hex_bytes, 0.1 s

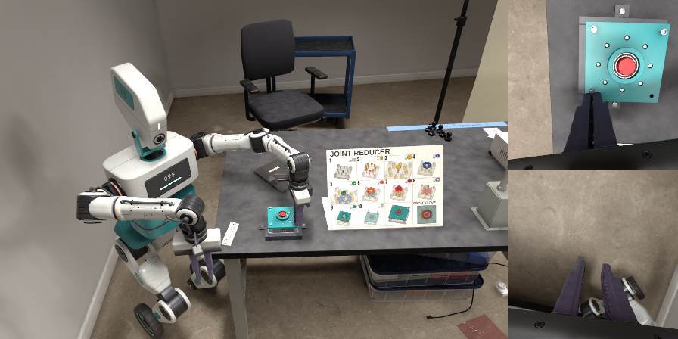R -201 870 704, 0 100 0, -100 0 -8, 25. L 104 923 970, 0 100 0, -16 0 99, 3. Base. Camera 990, -3 57 82, 100 6 0

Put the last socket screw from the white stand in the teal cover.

7337C98397FF7FF81DD6B7FF7FF786800800800FFE800800800
